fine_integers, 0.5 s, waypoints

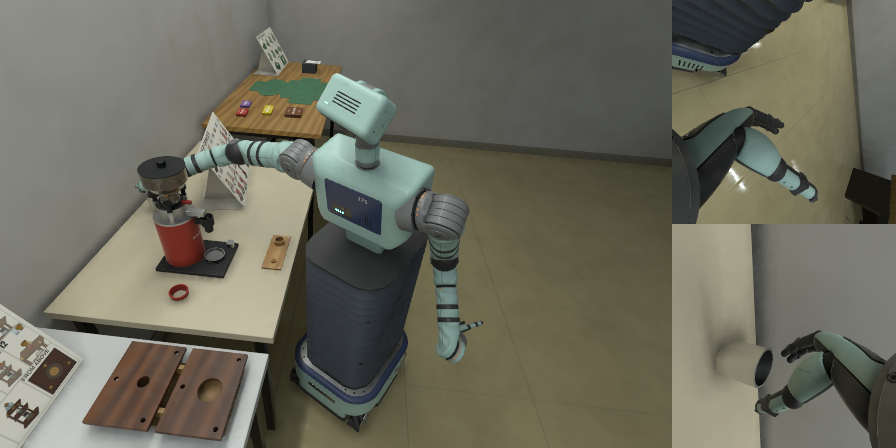R 245 -871 807, -52 -47 -71, 67 -74 0, 67, tips 13 -1 105, 18 79 106, 3 79 106. L -130 396 583, -89 44 7, 31 49 82, 81, tips 13 10 103, 18 -89 104, 3 -90 105. Base. Camera 827 415 1633, -66 -43 -62, -59 81 5
24450,-87137,80652,24969,9639,-10282,6681,1279,-57,10454,1776,7888,10573,331,7881,10571,-13027,39560,58295,3958,-15644,-11249,8060,1270,1034,10331,1782,-8904,10426,347,-8954,10525,0,0,0

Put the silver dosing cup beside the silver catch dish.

24836,-87595,77841,24973,9641,-10282,6703,1284,-53,10455,1782,7971,10588,332,7894,10572,-13037,39564,58292,3971,-15668,-11244,8060,1268,1034,10331,1783,-8904,10426,347,-8953,10525,8,-3,0
